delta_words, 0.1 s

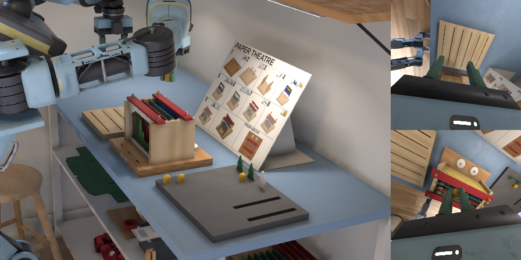R -62 532 1773, 0 100 0, 91 0 -41, 17. L -241 533 1990, -1 100 0, 90 1 43, 55. Base. Camera 1535, 1 36 93, 100 -3 0

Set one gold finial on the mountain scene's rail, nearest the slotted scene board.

R left 21 down 11 away 40 tipaway 0 close 17 L up 1 B500500500
